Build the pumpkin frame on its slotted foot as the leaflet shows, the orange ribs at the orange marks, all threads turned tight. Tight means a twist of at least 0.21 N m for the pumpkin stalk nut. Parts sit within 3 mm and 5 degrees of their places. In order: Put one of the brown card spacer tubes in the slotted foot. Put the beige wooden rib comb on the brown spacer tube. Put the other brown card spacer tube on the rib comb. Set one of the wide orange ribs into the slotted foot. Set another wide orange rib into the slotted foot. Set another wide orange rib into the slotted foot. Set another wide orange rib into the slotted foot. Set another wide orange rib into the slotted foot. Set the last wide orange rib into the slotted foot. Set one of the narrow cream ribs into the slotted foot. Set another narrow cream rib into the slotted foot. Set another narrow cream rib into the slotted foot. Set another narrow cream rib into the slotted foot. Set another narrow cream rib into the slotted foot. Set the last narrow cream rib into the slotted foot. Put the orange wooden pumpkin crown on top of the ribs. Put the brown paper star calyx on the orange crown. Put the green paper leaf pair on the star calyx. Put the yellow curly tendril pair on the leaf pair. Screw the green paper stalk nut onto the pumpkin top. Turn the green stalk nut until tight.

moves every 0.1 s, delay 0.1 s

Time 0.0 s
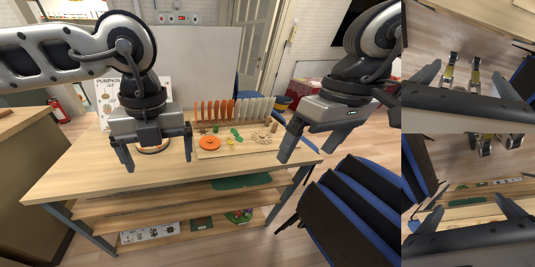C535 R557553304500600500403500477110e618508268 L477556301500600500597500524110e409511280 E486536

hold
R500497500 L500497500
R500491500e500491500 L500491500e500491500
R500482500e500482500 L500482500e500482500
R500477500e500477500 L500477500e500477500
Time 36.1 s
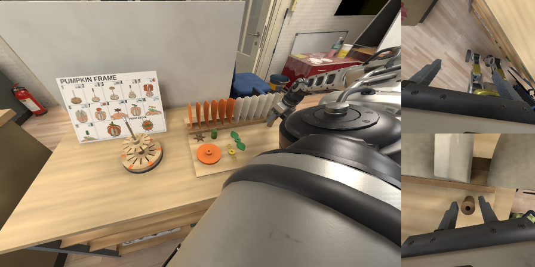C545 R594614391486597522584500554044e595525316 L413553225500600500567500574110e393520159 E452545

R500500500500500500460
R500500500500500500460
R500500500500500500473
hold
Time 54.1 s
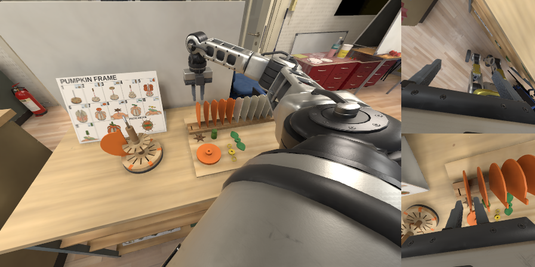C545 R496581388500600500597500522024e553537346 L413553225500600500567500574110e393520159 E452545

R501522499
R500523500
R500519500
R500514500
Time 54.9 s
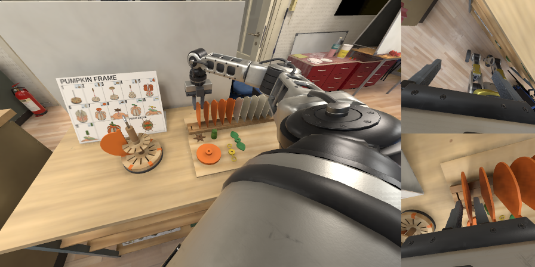C545 R496594388500600500597500522024e555541345 L413553225500600500567500574110e393520159 E452545

hold
hold
hold
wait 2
R500490500
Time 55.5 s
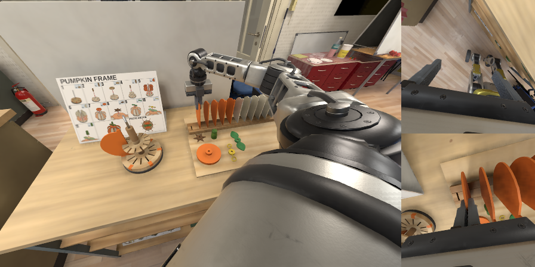C545 R496594388500600500597500522003e555541345 L413553225500600500567500574110e393520159 E452545

R499481499
R494476493
R488476484
R479477471
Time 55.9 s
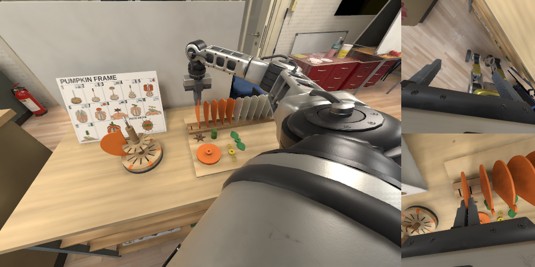C545 R495586386499600500597500522003e554539345 L413553225500600500567500574110e393520159 E452545

R471479460
R467481453499497499500
R466484451499492500500
R468487454500478500500
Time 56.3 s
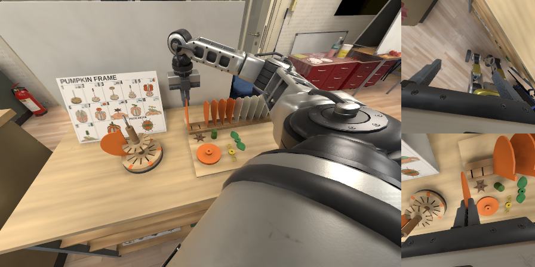C545 R482577368500600500597500526003e550538346 L413553225500600500567500574110e393520159 E452545

R471489460500463500500
R474491466499455500500e479493503
R477492470499452500500e480487503
R478492473500451500500e481486502
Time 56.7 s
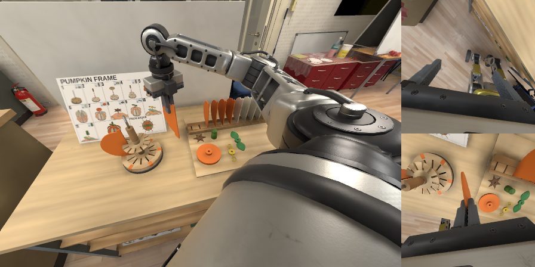C545 R470572351500600500568500573003e540537348 L413553225500600500567500574110e393520159 E452545

R478492473500450500500e479490501
R477492473500450500500e476488500
R476493474500451500500e476489500
R475492476500451500500e472491497
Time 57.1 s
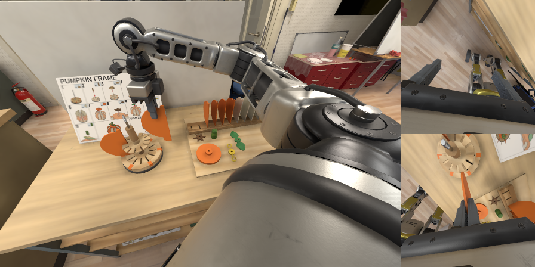C545 R460569339500600500500500600003e531532348 L413553225500600500567500574110e393520159 E452545

R474493477499450500500e473489496
R473493479499450500500e471486494
R470492481500451501500e468489492
R465492483500454501500
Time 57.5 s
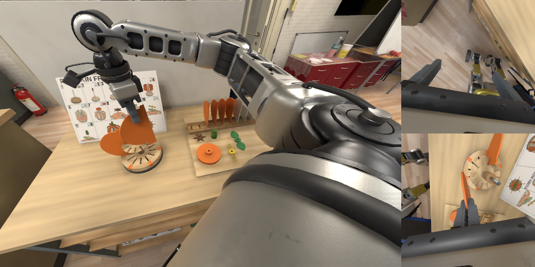C545 R448565330500600499431501573003e518526347 L413552225500600500567500574110e393520159 E452545

R461493486500460501500
R464499489500474500500
R471504491500487500500
R484509495500495501500
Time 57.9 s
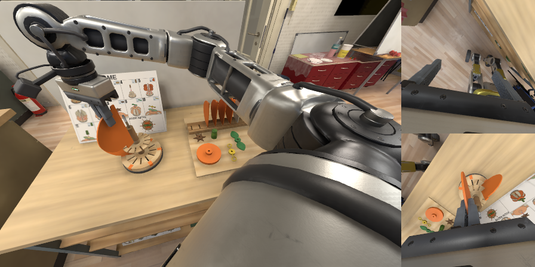C545 R433564324501600499405501531003e503524341 L413553225500600500567500574110e394520159 E452545

R494511499
R499507500
R500502500500500500500
hold
